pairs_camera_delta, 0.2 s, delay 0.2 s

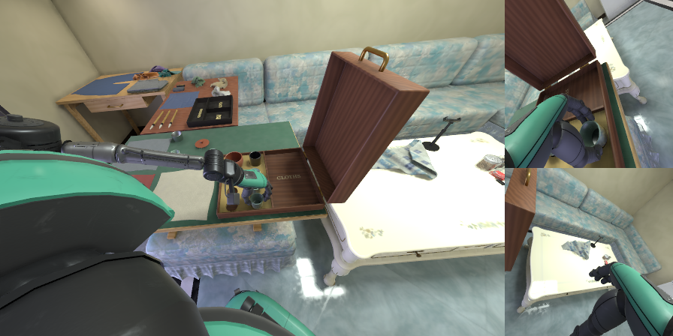R 421 -3 135, 8 69 72, 57 -62 54, 96, tips 15 -12 123, 21 106 124, 4 106 125, -13 107 122, -28 104 102. L 18 107 577, 7 70 71, -93 30 -20, 40, tips 15 -17 124, 24 -72 125, 6 -73 126, -10 -43 56, -22 -42 51. Base. Head 35 40. Camera 1298, -7 -70 -71

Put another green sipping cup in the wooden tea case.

R: position x=+0 y=+0 z=+0 rotation rx=+0.1 ry=+0.0 rz=-0.1 | L: position x=+0 y=+0 z=+0 grip=+3 thumb thumb_x=+0 thumb_y=+1 thumb_z=+0 index index_x=+0 index_y=-2 index_z=+0 middle middle_x=+0 middle_y=-1 middle_z=+0 ring ring_x=+0 ring_y=+1 ring_z=+0 little little_x=+0 little_y=+0 little_z=+0 | base forward=+0 left=+0 turn_left=+0.0 | head pan=+0.1 tilt=-0.1
